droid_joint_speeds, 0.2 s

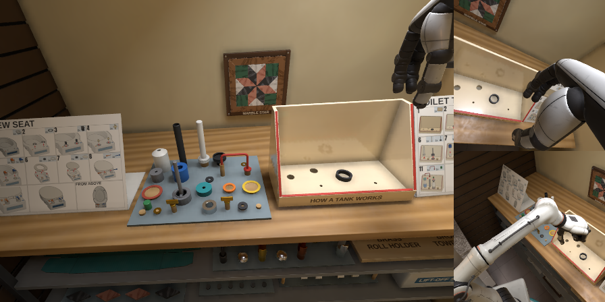R joints -22 -20 107 -34 71 4, 485 144 368, -4 -2 -100, 100 2 -4, 70, tips 21 18 177, 34 108 178, 9 111 178, -14 57 94, -30 55 85. Torso joints 489. Base. Camera -56 334 531, 78 31 -54, 34 -94 -5

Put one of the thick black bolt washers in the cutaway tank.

[-0.64, -0.01, -0.12, -0.51, 0.28, 0.64, 0.63, 0.000, 0.031, 0.000, 0.000, -0.038, 0.001, 0.000, -0.039, 0.000, 0.000, 0.000, 0.000, 0.000, 0.000, 0.000, 0.000, 0.000, 0.000, 0.00]
